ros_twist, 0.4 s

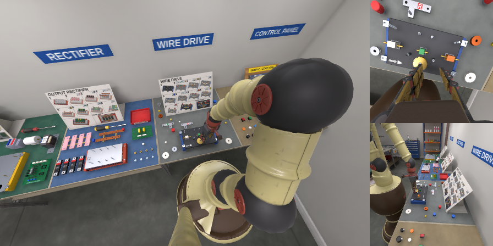R 340 -48 954, 0 1 -100, 26 -97 -1, 49. Base. Camera 39 177 1730, 50 -12 -86, -23 -97 0

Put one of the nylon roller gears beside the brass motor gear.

twist: {linear: {x: -0.024, y: -0.169, z: 0.003}, angular: {x: 0.01, y: 0.00, z: 0.64}}
gripper: {position: 0.049}
cmd_vel: {linear: {x: 0.000, y: 0.000}, angular: {z: 0.000}}
